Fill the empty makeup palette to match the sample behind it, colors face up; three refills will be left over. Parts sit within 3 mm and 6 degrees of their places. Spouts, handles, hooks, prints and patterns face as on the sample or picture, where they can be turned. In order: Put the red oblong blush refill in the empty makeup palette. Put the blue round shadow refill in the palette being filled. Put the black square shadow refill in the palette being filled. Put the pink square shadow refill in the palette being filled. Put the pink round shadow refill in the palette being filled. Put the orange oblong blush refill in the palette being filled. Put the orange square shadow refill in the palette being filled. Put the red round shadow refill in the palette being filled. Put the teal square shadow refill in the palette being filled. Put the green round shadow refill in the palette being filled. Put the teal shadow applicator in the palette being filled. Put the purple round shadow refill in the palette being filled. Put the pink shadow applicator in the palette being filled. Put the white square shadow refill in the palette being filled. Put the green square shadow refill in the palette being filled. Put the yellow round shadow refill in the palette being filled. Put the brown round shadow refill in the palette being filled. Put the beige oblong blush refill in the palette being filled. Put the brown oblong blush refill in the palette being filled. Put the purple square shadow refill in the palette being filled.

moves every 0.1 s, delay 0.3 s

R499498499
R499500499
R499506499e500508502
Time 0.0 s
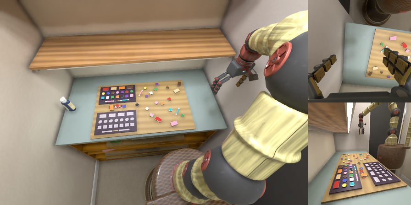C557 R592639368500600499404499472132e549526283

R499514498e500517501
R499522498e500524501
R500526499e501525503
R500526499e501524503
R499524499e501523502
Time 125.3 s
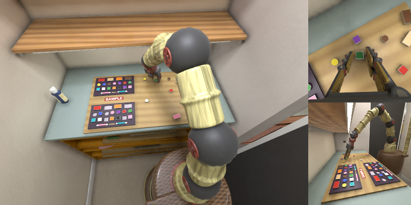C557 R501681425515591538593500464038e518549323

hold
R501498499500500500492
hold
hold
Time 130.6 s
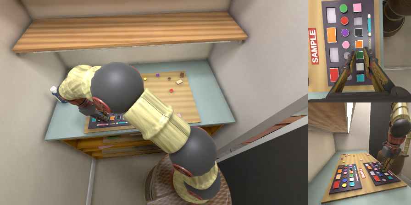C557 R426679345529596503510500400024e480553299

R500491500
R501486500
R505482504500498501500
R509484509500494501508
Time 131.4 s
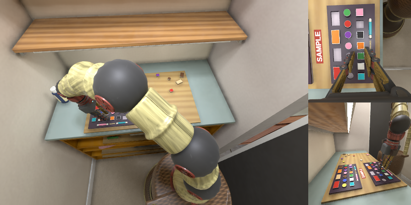C557 R427675347529596504512500401030e483550299

R532498544502481500500
R532498545502481500500
R532498545503481500500
R531497546503481499500
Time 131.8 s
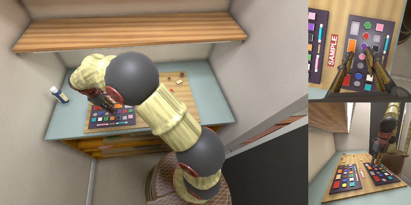C557 R435674359526596510531501405038e489548302

R531497546504482499500
R532498546504482498500
R532499545504481498500
R532498545504481498500
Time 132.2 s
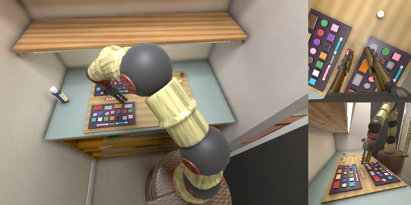C557 R448674380522596519558503418038e495547306

R532498545504481497500
R532498545504482497500
R532500545505482496500
R531501545507482496500
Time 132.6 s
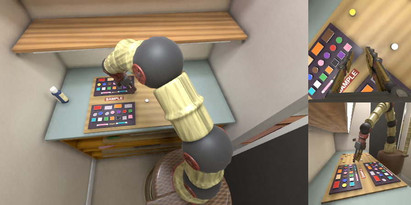C557 R460674398518594528577505436038e502547311

R528502540508483496500
R524503533508485496500
R518503522506488497500
R511503514504492497500
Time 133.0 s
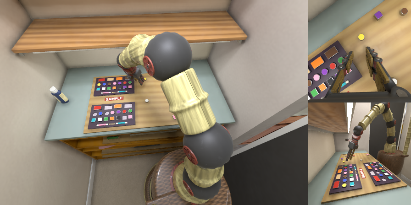C557 R473674416514592537591503458038e507548318

R505501507502496499500
R502500502
R501498499501500500500
hold
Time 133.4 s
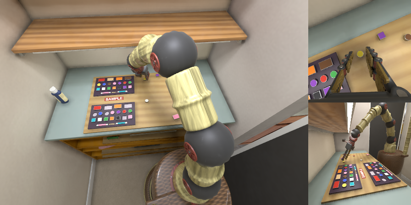C557 R480676427510588546597502474038e510550321

hold
hold
R501503500498500500500
R501507501496500500500
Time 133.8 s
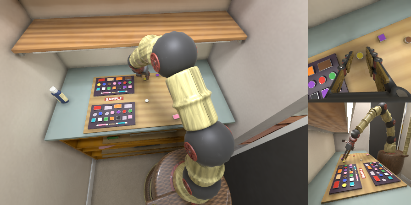C557 R480676427510587547597502475038e510550321

R502510501496500500500
R502509501497500500484
R502506499
R501502499
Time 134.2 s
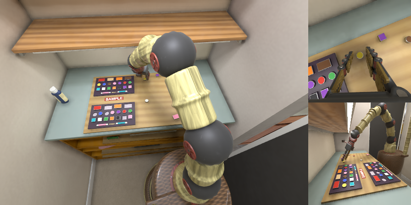C557 R480678428511589545597501475038e510551323

hold
R501499499
hold
R501499500500500500487
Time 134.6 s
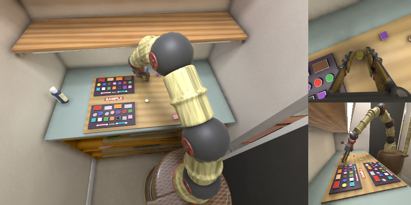C557 R480681428511590543597500475038e509553325

hold
hold
R501498499500500500495
R501495499501500500500
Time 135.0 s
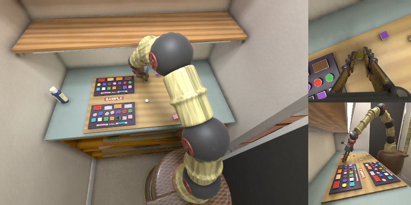C557 R480682428511590543597500476022e509553325

R501489498503500501500
R499483496504501501500
R495479492504504502500
R487482485501508503500
R478487476497512503500
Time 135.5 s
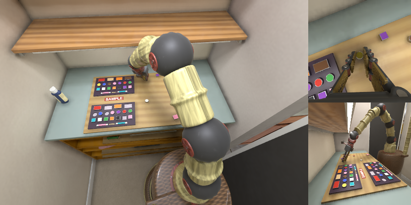C557 R480680428511589544597501475022e510552324

R469493469493515504500
R462497463491517504500
R459499460492518504500
R458499458494519504500
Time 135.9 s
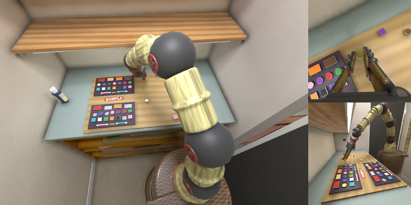C557 R475674422512589545594504466022e508549319

R459498457496519504500
R459498457496518503500
R459499457496518502500
R459500458496519502500
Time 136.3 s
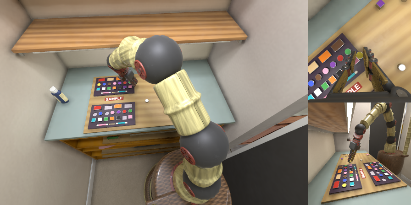C557 R459673407517593533583504444022e500549315

R459499458497519502500
R459499458497519502500
R459499457498518501500
R458499457498518501500
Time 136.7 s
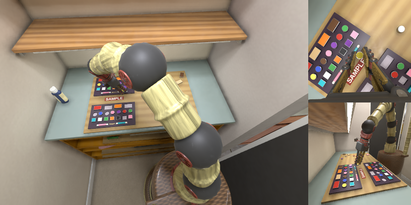C557 R443673391522595524565504424022e491551312

R458499457498519501500
R459499458498519500500
R462500460498518500500
R466502465498517500500
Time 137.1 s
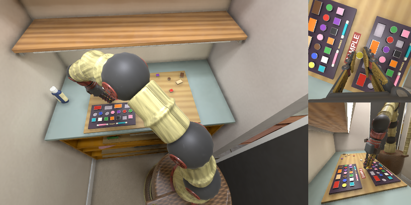C557 R426673374526595516544503410022e482555308

R474504473498514500500
R484505482499510499500
R492503489499506500500
hold
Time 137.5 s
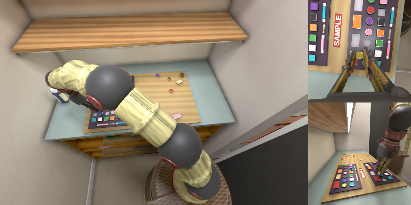C557 R411674359529595507520501402022e472561305

hold
hold
hold
R500502500
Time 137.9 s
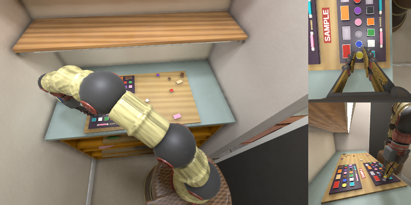C557 R406675354531595503510500401022e468564305

R501505500501500499500
R501507500
R502506499
R502503499500500501500
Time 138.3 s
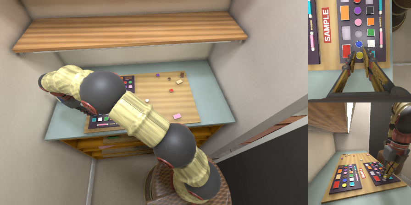C557 R406676354530595503510500401022e468564305

R503501499
R503499500
R502500500
hold
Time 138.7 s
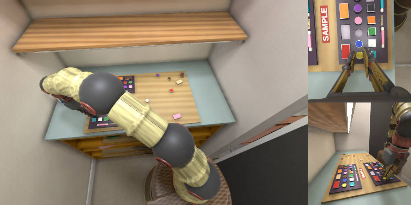C557 R406679354531595503510500401022e467565305

hold
hold
R502499499500500500510
R502499499500500500508
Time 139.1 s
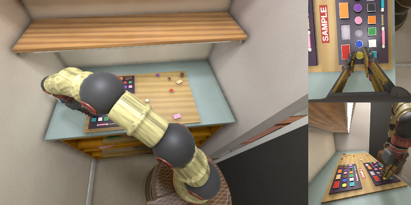C557 R406679354531595503510500401022e467565305

hold
hold
hold
hold
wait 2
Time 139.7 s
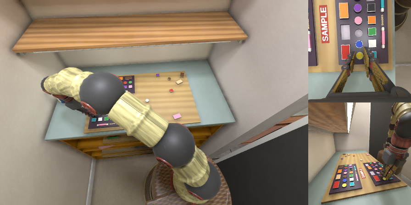C557 R406680354531595503510500401027e467566305

R501494499
R501488499
R504484501500499500500
R509483504500497500500
R518487510500494501508
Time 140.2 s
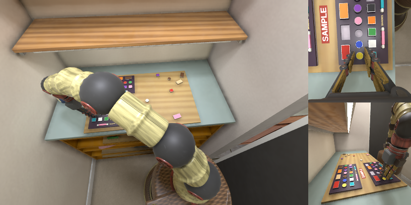C557 R406679354531595503510500401030e467565305

R529493517500491501500
R540497523501488501500
R547498527501486501500
R549497530501486501500
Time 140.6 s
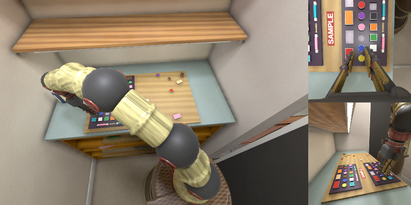C557 R411674357530595505516500401030e471561305

R551498531501486501500
R551498531501486500500
R551498530501486500500
R551497530501486500500
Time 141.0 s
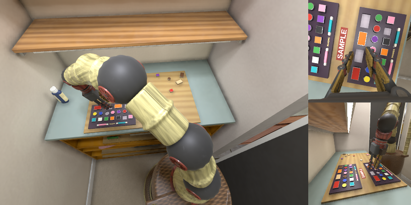C557 R429674368527596511534501406038e481554306

R551498530502486500500
R551498530502486499500
R551498530502486499500
R551498530502486499500
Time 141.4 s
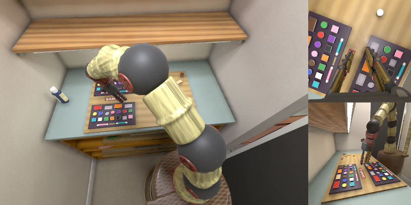C557 R446674379524596516550502413038e493548308

R551498531502486499500
R551498531502486498500
R551498531503486498500
R551498530503486498500
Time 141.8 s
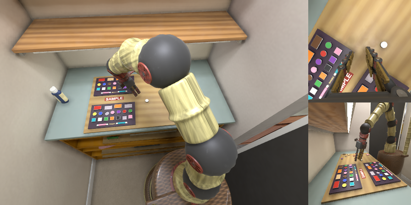C557 R468674393520595522568503426038e504545309

R551498530503487498500
R551497531503487498500
R551498531503486498500
R551499531504486497500
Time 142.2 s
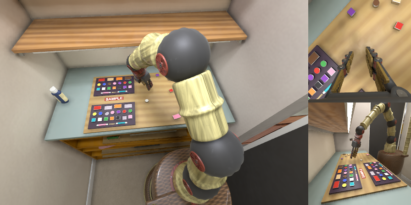C557 R486674403517595528579504439038e513543312

R551500530506486497500
R548501528507487497500
R543502524506488497500
R533503519504490497500
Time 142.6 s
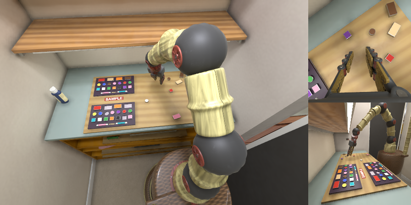C557 R508674417513593535591503458038e522543315

R522504514502493497500
R512503508500496498500
R505501503
hold
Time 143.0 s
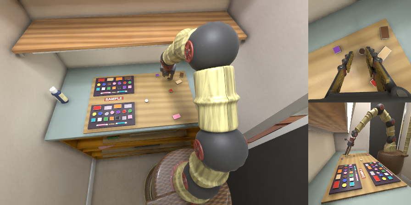C557 R523676427509590542596503474038e529544319

hold
hold
hold
hold
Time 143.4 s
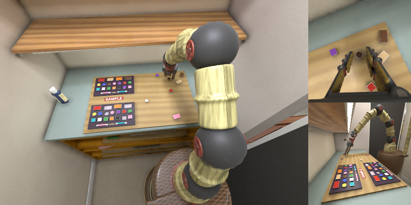C557 R525677428509590542597501476038e531545321

hold
R499498499
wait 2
R501499499
hold
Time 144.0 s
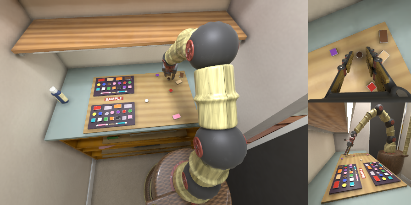C557 R525677428510590542597501476038e531545321

hold
R501502501
R500506502499500500500
R500509502498500500500
R500508501497500500484
R501505499
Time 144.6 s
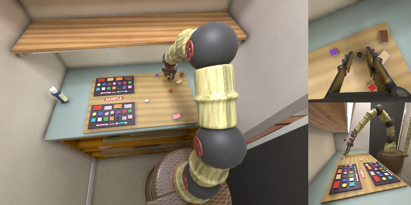C557 R525678429510590542597501476038e531545321

R501503498
hold
hold
hold
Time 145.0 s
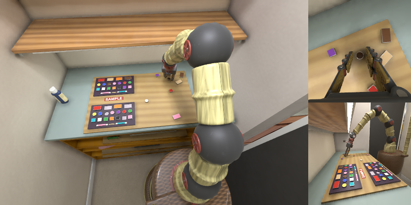C557 R525681429510591539597500476038e530547324

R500499500500500500484
hold
hold
hold
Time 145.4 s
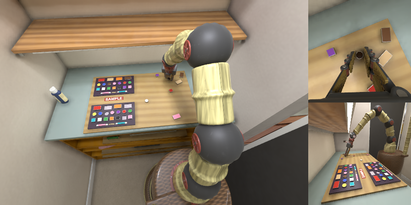C557 R525682429510591539597500476027e530547325

R501496499501500500500
R501490498503500500497
R498483496504501501500
R493480493505503501500
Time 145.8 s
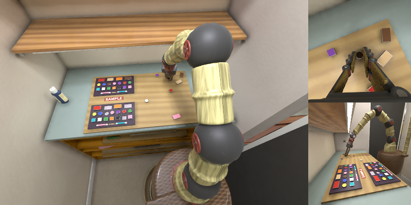C557 R525681429510591540597500476020e530547325

R486482488503506502500
R487490489500506502500
R493496495499503501500
hold
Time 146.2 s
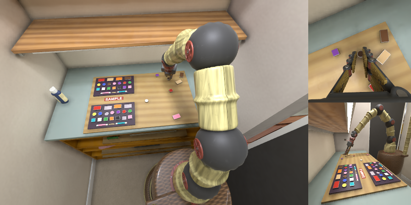C557 R523676427510589545596503473018e530544320

hold
hold
R506500502500498499520
R512503505500496499500
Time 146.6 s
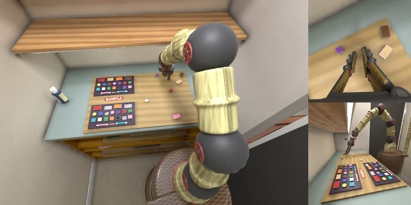C557 R520675426511589543595504469018e529543318

R515505508500495499500
R514504508501496499500
R509501504501497499500
R504499500
